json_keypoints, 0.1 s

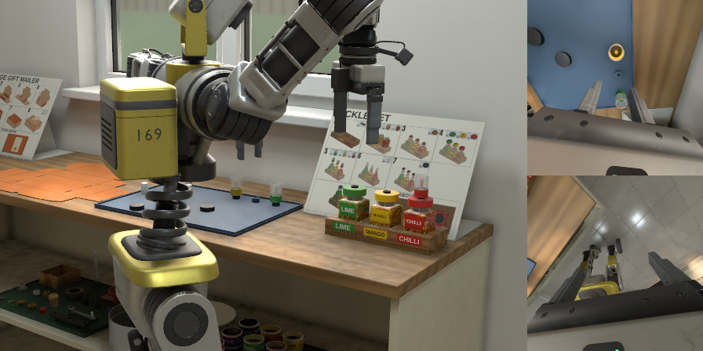R 279 -197 1180, 0 0 -100, 0 -100 0, 110. L 360 541 991, 0 0 -100, 96 26 0, 47. Base. Camera -405 -1454 1427, 37 90 -23, 93 -37 1
{"right": {"points": [279.0, -197.0, 1299.6, 279.2, -131.7, 1179.7, 279.0, -261.7, 1179.4]}, "left": {"points": [359.2, 541.0, 1111.1, 391.8, 549.3, 991.2, 327.5, 531.7, 991.0]}, "base": [0.0, 0.0, 0.000]}

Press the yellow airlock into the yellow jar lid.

{"right": {"points": [279.0, -197.0, 1299.5, 279.2, -131.8, 1179.6, 279.0, -261.8, 1179.4]}, "left": {"points": [341.7, 576.4, 1097.0, 373.6, 585.9, 977.0, 309.4, 567.6, 977.1]}, "base": [-0.1, 0.0, 0.000]}
